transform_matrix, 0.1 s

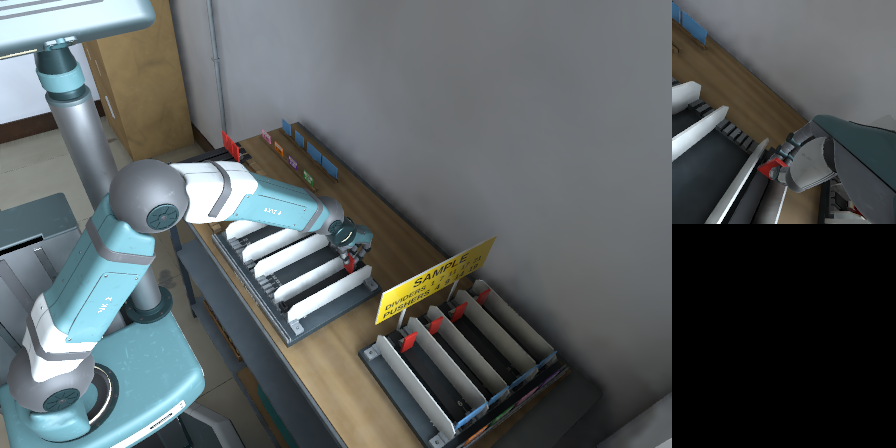R 41 612 113, -3 -6 -100, 4 100 -6, 1, tips 15 38 124, 24 53 125, 6 54 125. Base. Camera 554 125 948, -53 45 -72, 58 81 7
matrix: -0.998 0.043 -0.035 0.041 0.045 0.997 -0.063 0.612 0.032 -0.064 -0.997 0.113; gripper: 0.001; thumb: 0.015 0.038 0.124; index: 0.024 0.053 0.125; middle: 0.006 0.054 0.125
base: 0.000 0.000 0.000

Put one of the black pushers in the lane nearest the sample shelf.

matrix: -0.998 0.042 -0.036 0.041 0.045 0.997 -0.065 0.614 0.033 -0.066 -0.997 0.107; gripper: 0.000; thumb: 0.016 0.053 0.118; index: 0.022 0.047 0.122; middle: 0.006 0.047 0.121
